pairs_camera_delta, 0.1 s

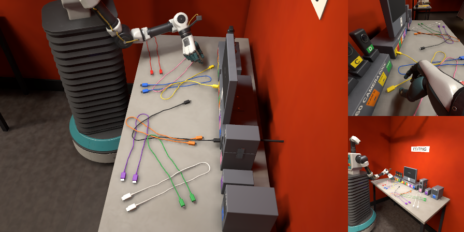R 144 -297 1671, 60 57 55, -18 77 -61, 16, tips 15 25 124, 16 69 126, 6 43 75, -9 40 66, -21 39 60. Base. Camera 1089, 0 -68 -73

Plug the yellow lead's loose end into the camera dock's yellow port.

position x=+3 y=+1 z=+1 rotation rx=+0.0 ry=-1.1 rz=-1.0 grip=+1 thumb thumb_x=+0 thumb_y=+0 thumb_z=+0 index index_x=+0 index_y=+0 index_z=+0 middle middle_x=+0 middle_y=+0 middle_z=+0 ring ring_x=+0 ring_y=+0 ring_z=+0 little little_x=+0 little_y=+0 little_z=+0 | base forward=+0 left=+0 turn_left=+0.0
